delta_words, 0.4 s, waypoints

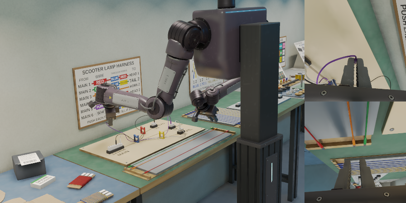R 299 589 1920, 48 71 52, -74 0 67, 15. L -237 537 1784, -9 87 48, -17 -49 86, 4. Base. Camera 1442, -1 24 97, 100 5 0

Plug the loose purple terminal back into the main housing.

R right 0 L right 17 up 13 near 25 cw 18 tipleft 18 close 4 B500500500
